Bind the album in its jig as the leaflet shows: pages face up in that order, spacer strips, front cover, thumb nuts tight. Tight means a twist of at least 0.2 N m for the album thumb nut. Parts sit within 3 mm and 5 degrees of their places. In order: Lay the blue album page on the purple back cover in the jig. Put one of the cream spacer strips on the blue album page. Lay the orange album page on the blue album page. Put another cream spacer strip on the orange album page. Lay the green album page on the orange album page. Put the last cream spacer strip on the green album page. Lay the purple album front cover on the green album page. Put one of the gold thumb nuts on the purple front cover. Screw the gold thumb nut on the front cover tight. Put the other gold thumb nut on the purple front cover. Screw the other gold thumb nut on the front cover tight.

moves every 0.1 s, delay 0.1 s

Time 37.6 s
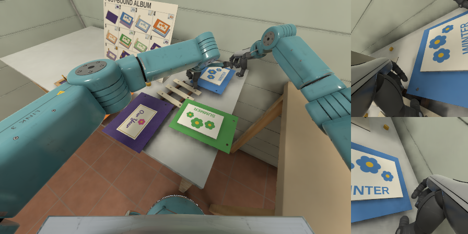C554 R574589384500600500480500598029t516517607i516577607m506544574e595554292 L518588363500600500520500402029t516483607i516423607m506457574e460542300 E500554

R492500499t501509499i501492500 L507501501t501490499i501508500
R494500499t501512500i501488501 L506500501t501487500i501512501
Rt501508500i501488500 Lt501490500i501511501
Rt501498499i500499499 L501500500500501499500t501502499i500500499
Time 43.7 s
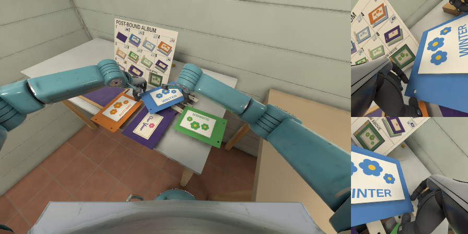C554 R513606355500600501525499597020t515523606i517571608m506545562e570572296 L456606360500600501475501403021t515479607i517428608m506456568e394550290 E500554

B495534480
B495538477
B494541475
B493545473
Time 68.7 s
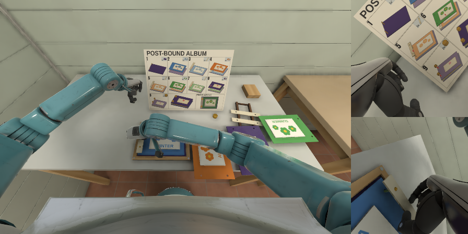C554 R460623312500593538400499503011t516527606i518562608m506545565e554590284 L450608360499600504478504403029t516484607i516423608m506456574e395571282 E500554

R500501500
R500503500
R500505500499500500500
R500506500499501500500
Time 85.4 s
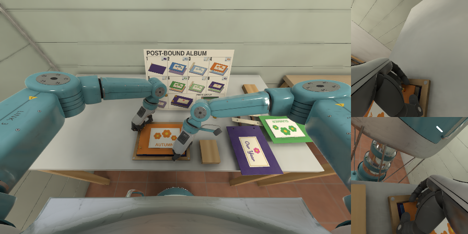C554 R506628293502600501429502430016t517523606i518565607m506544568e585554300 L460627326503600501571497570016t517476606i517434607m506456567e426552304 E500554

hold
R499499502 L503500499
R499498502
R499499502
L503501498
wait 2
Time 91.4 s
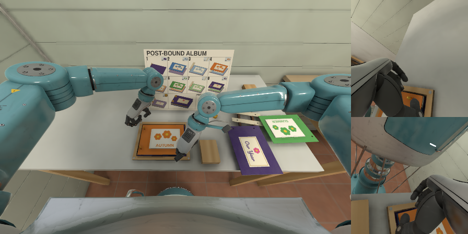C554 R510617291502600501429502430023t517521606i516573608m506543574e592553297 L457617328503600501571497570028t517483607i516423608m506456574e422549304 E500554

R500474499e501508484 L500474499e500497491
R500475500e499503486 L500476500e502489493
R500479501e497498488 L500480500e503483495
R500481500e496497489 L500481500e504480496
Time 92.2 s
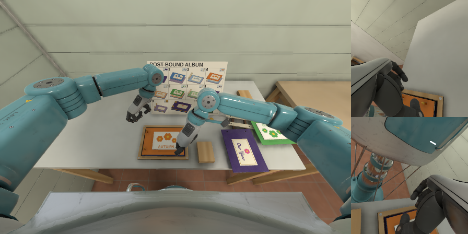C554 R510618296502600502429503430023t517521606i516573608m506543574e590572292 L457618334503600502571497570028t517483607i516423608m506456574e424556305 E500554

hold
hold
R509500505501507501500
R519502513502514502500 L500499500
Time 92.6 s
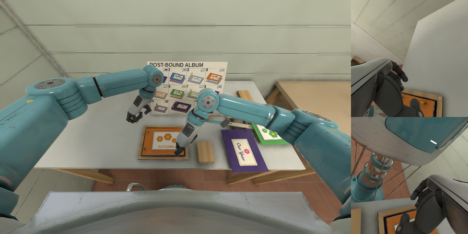C554 R510618296502600502428503431023t517521606i516573608m506543574e592572291 L457618333503600502571497570028t517483607i516423608m506456574e424555304 E500554

R529504520503521503500 L500499500499500500500
R535505524504525504500
R538505526505528503500 L500500500
R539505527506529502500
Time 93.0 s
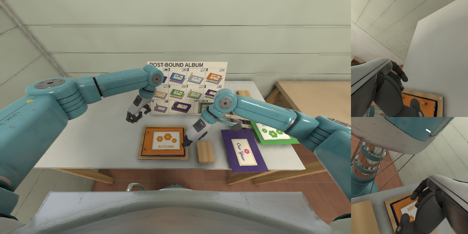C554 R523619305499600507410502457023t517521606i516573608m506543574e608570280 L457618333503600501571497570028t517483607i516423608m506456574e424555304 E500554

R539505527507529502500
R539506527507528501500
R538506526507528501500
R538506527507529500500
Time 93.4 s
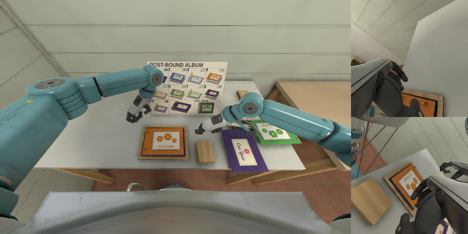C554 R537621316501599515400502494023t517521606i516573608m506543574e617568271 L457618333503600501571497570028t517483607i516423608m506456574e424555304 E500554

R538505527507529499500
R537505527507529498500
R537505527506529497500
R537506528506529497500
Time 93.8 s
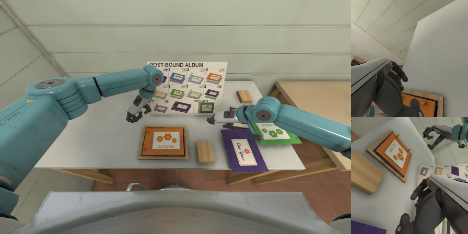C554 R556624329512597523409502541023t517521606i516573608m506543574e624565261 L457618333503600501571497570028t517483607i516423608m506456574e424555304 E500554

R537506528506529496500
R537506528506529496500
R537506529505529495500
R537506529505529494500
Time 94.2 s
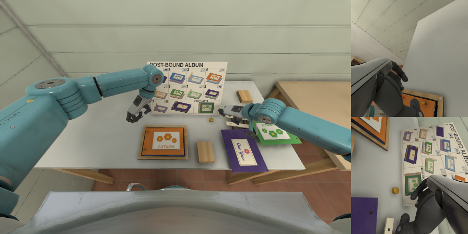C554 R570626339524594522430501571023t517521606i516573608m506543574e623567259 L457618333503600501571497570028t517483607i516423608m506456574e424555304 E500554

R537506529504529494500
R537506529503530494500e483513517
R537505530502530493500
R536505530502529492500
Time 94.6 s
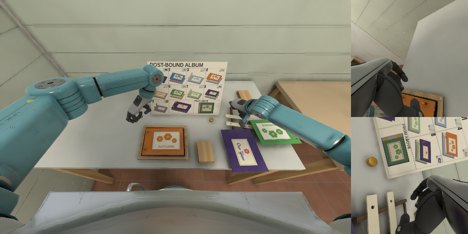C554 R589629353541590512471501596023t517521606i516573608m506543574e616574266 L457618333503600501571497570028t517483607i516423608m506456574e424555304 E500554

R533506528501527493500
R530505525501524494500
R523504519500519495500
R516503514500513496500
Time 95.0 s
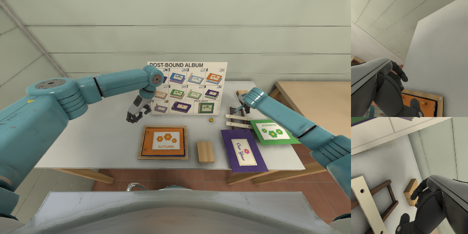C554 R603631364550586496508500600023t517521606i516573608m506543574e606578276 L457618333503600501571497570028t517483607i516423608m506456574e424556304 E500554

R508501507500507497500
R502500502
hold
hold
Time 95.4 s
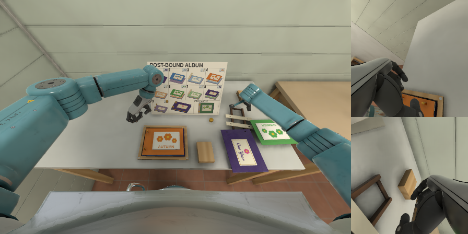C554 R607631366552585491517500598023t517521606i516573608m506543574e603578279 L457618333503600501571497570028t517483607i516423608m506456574e424556304 E500554

hold
hold
B497503500
B488512499
B477522497
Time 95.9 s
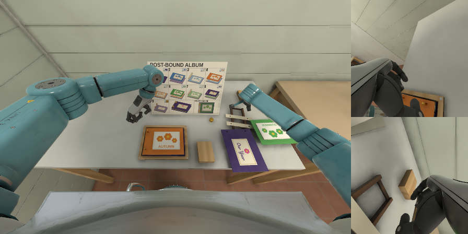C555 R606632366552585491517500599023t517521606i516573608m506543574e602578278 L457618333502600501571498570028t517483607i516423608m506456574e423555303 E500554

R497497498500500500500 B472528496
B474526497
R501501501 B483516498
hold
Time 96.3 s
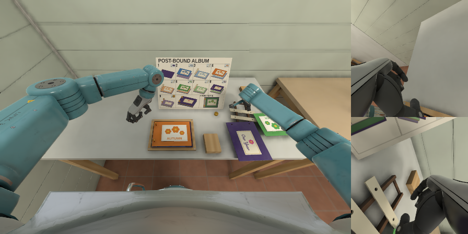C554 R607631366552585491517500599023t517521606i516573608m506543574e604578281 L457618334503600501571497570028t517483607i516423608m506456574e426556306 E500554

hold
hold
hold
hold
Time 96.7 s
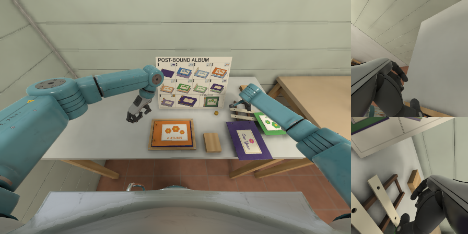C554 R606631366552585491517500599023t517521606i516573608m506543574e603578279 L457618333503600501571497570028t517483607i516423608m506456574e424556304 E500554

hold
hold
R500510500
R499519500
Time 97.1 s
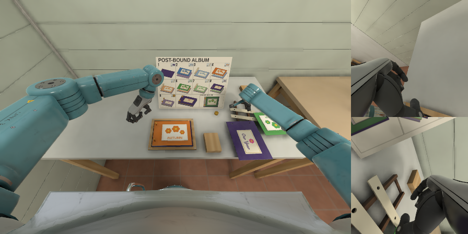C554 R606632366552585491517500599023t517521606i516573608m506543574e603578279 L457618333503600501571497570028t517483607i516423608m506456574e424556304 E500554

R499526500
R499528500
R500525500
R500519500
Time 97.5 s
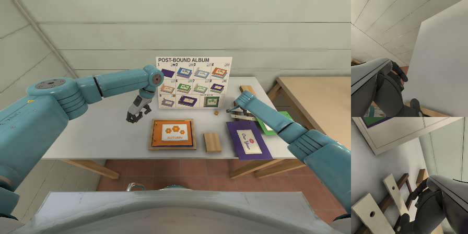C554 R606644366552585490517501599023t517521606i516573608m506543574e598582279 L457618333503600501571497570028t517483607i516423608m506456574e424556304 E500554

R500510500
hold
hold
hold
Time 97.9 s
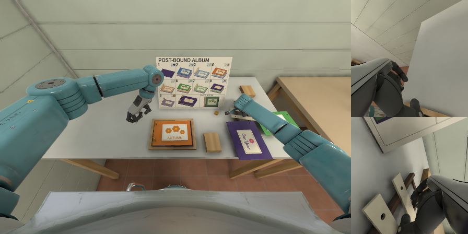C554 R606646366552585491517500599022t515521606i516573608m506543574e597583280 L457618334503600501571497570028t517483607i516423608m506456574e424556305 E500554

R501490499t502500500
R501478499
R501466500
R500463500
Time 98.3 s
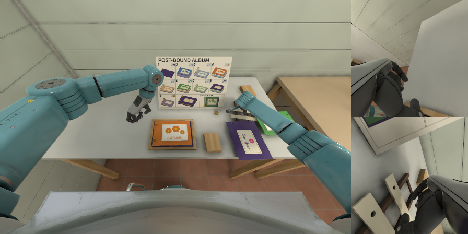C554 R606638366552585491517500599022t517521606i516573608m506543574e600580279 L457618333503600501571497570028t517483607i516423608m506456574e424556304 E500554

R500467500t499500500
R500476500500501500500
R500487500
hold
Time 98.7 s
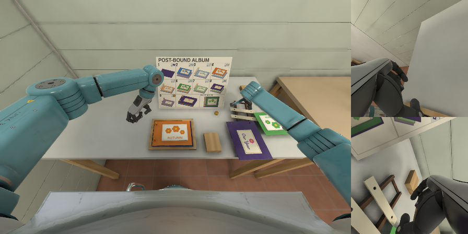C554 R606628366552585491518500598022t516521606i516573608m506543574e603578279 L457618333503600501571497570028t517483607i516423608m506456574e424556304 E500554

R500500501
hold
hold
R495501500499503499500
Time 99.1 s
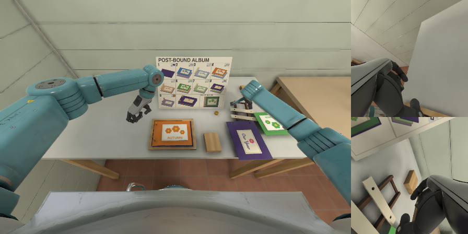C554 R606627366552585491518500598022t516521606i516573608m506543574e603577279 L457618333503600501571497570028t517483607i516423608m506456574e424556304 E500554

R491502500499508498500e488500511
R486503501499512498500
R483504501498515498500
R481504501498516497500
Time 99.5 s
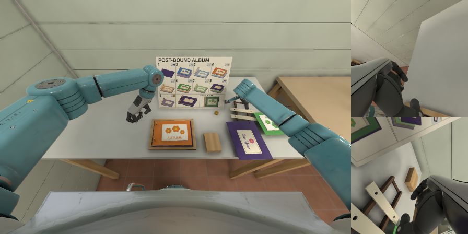C554 R602628366552584483530501595022t516521606i516573608m506543574e598578283 L457618333503600501571497570028t517483607i516423608m506456574e424556304 E500554

R481503501498517496500
R481504501497517497500
R480504501497517498500
R480504502497517497500
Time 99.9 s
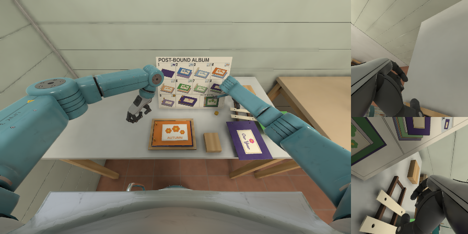C554 R593630366548580465556503583022t516521606i516573608m506543574e579577294 L457618333503600501571497570028t517483607i516423608m506456574e424556304 E500554

R481504502497516497500
R484502500498513498500
R491501498499508499500
hold
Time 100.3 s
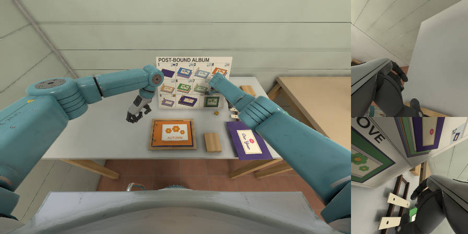C554 R586631365543578454570504571022t516521606i516573608m506543574e562569301 L457618333503600501571497570028t517483607i516423608m506456574e424556304 E500554

hold
R500500500500500500500
R500500500
hold
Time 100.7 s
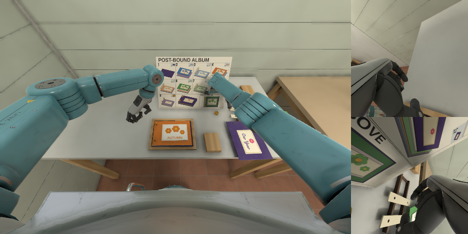C554 R586631365543577453571503570022t516521606i516573608m506543574e557567302 L457618333503600501571497570028t516483607i516423608m506456574e424556304 E500554

hold
R504501502501496501500
R509500501501492501500
R513500498501490501500
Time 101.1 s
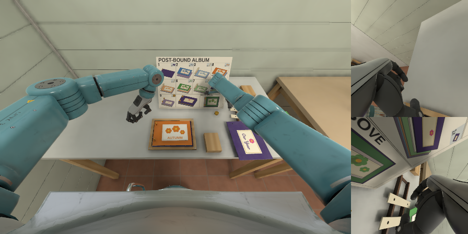C554 R587631366544578455568503573022t516521606i516573608m506543574e561569301 L457618333503600501571497570028t517483607i516423608m506456574e425556304 E500554

R518500498503485502500
R525501498504478503500
R530501498504474504500
R530501499503474505500
